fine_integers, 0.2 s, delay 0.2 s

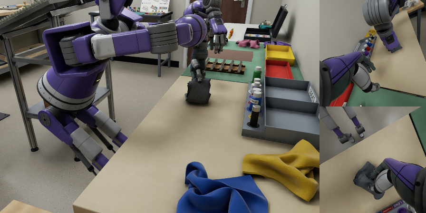R 487 29 74, 35 -76 -55, -23 50 -83, 7, tips 15 35 125, 24 56 126, 7 57 125, -10 40 65. L 505 278 152, 0 0 -100, -57 82 0, 42, tips 15 -18 124, 24 -75 125, 6 -76 125, -10 -40 66. Base. Camera 665 -950 455, -30 84 -45, 94 33 0
48668,2905,7448,-5569,25431,-13629,672,1495,3469,12452,2382,5581,12576,673,5700,12514,-983,3990,6497,50517,27844,15245,-9412,29965,75,4211,1523,-1831,12405,2351,-7516,12511,647,-7568,12506,-984,-4022,6599,0,0,0

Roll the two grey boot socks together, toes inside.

47906,4454,6702,-5931,25235,-13542,0,1500,3775,12367,2348,5431,12531,667,5595,12474,-985,3986,6502,50519,27836,15245,-9413,29965,67,4231,1507,-1757,12414,2354,-7513,12509,646,-7556,12506,-988,-4053,6560,1,-1,0
